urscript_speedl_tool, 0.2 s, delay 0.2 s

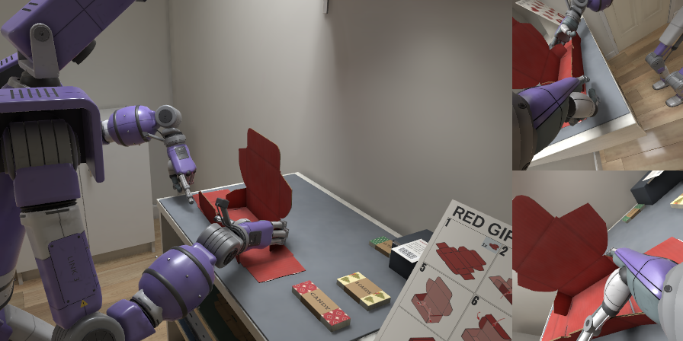R -2 531 989, -21 26 94, 97 17 16, 96, tips 16 -36 106, 21 130 107, 4 130 109, -12 131 104. L -219 565 1232, -9 99 12, -59 -15 79, 0, tips 31 -83 87, 27 -144 96, 6 -40 64, -10 -37 59. Base. Camera 1411, 1 37 93, 100 -2 0

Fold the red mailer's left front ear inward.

speedl(in_tool([0.000, 0.000, 0.000, 0.00, 0.00, 0.00]), a=5) # right
rq_move(0) # right
set_thumb([0.000, 0.000, 0.000]) # right
set_index([0.000, 0.000, 0.000]) # right
set_middle([0.000, 0.000, 0.000]) # right
set_ring([0.000, 0.000, 0.000]) # right
speedl(in_tool([-0.094, -0.001, 0.002, 0.00, 0.00, 0.00]), a=5) # left
rq_move(255) # left
set_thumb([0.000, 0.000, 0.000]) # left
set_index([0.000, 0.000, 0.000]) # left
set_middle([0.000, 0.000, 0.000]) # left
set_ring([0.000, 0.000, 0.000]) # left
set_base([0.000, 0.000, 0.00])
